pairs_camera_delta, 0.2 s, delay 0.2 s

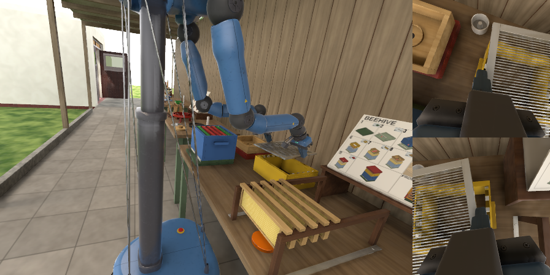R 514 90 1007, 43 75 50, 47 29 -84, 0. L 399 14 1212, 42 74 52, 48 31 -82, 0. Base. Camera 1227, 9 -95 -29

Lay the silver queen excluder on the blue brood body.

R: position x=-30 y=-61 z=+55 rotation rx=+2.2 ry=-15.5 rz=-4.6 | L: position x=-80 y=-51 z=+9 rotation rx=+0.9 ry=-14.8 rz=-5.1 | base forward=+0 left=+0 turn_left=+0.0
